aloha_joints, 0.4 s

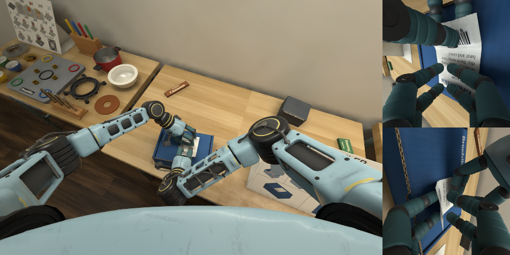R joints 55 -2 -124 95 9 -102 132, 354 19 106, 78 -15 -61, 60 -13 79, 10, tips 19 -18 128, 19 8 127, -19 7 127, -19 -16 129. L joints 42 26 -71 76 90 -59 -75, 419 -1 94, -18 -62 -76, 21 73 -64, 4, tips 19 8 130, 19 -11 131, -19 -11 131, -19 8 130. Torso joints 876. Base. Head 0 60. Camera 117 1 739, 49 0 -87, -1 -100 0
[0.727, 0.460, -1.237, 1.326, 1.566, -1.029, -1.308, 0.03, 0.019, 0.008, 0.130, 0.019, -0.011, 0.131, -0.019, -0.011, 0.131, -0.019, 0.008, 0.130, 0.965, -0.040, -2.159, 1.656, 0.162, -1.783, 2.307, 0.09, 0.019, -0.018, 0.128, 0.019, 0.008, 0.127, -0.019, 0.007, 0.127, -0.019, -0.016, 0.129, 0.876, 0.000, 0.000, 0.000, -0.008, 1.055]

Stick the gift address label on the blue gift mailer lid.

[0.717, 0.449, -1.241, 1.300, 1.564, -1.020, -1.328, 0.24, 0.018, 0.032, 0.135, 0.019, -0.012, 0.131, -0.019, -0.011, 0.131, -0.019, 0.031, 0.135, 0.967, -0.039, -2.155, 1.667, 0.168, -1.788, 2.304, 0.00, 0.019, -0.009, 0.127, 0.019, -0.001, 0.125, -0.019, -0.003, 0.125, -0.019, 0.000, 0.125, 0.875, 0.000, 0.000, 0.001, -0.009, 1.055]
